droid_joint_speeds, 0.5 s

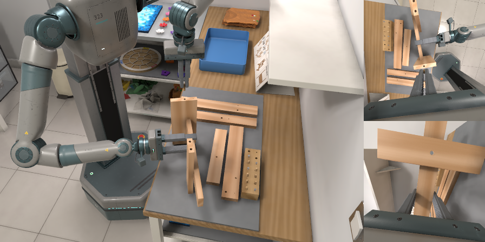R joints 15 38 -49 112 -14 -3 -40, 583 -40 931, 66 75 0, 0 0 -100, 50. L joints 120 17 -110 113 -65 72 44, 485 18 1126, -2 2 -100, -68 -74 0, 6. Torso joints 770. Base. Camera 1085 -628 1818, -49 51 -71, 73 68 -1

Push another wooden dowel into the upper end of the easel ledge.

[0.00, 0.00, 0.00, 0.00, 0.00, 0.00, 0.00, 0.69, -0.01, 0.01, -0.01, 0.02, -0.03, -0.02, 0.03, 1.00, 0.000, 0.000, 0.000, 0.000]
